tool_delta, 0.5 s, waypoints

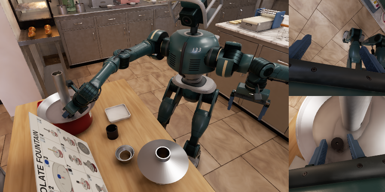R -360 537 637, -65 71 27, 38 0 92, 46. L 416 517 592, 0 100 0, -83 0 56, 110. Base. Camera 668, -1 58 81, 100 2 0

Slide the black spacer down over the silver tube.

R490501441520503481502 L500500500 B500500500
